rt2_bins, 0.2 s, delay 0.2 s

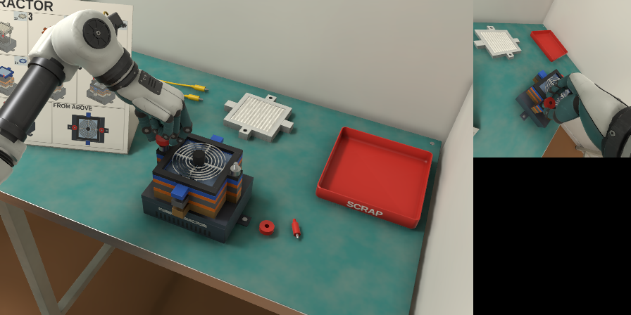R 453 -382 149, 1 0 -100, 36 -93 0, 22, tips 15 27 125, 24 63 126, 7 64 126, -10 40 66, -21 39 59. Base. Camera -125 -735 733, 68 25 -69, 39 -92 6

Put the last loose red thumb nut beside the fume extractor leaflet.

0 128 128 128 129 128 210 244 128 133 126 127 125 127 128 125 127 128 128 127 128 128 127 128 128 128
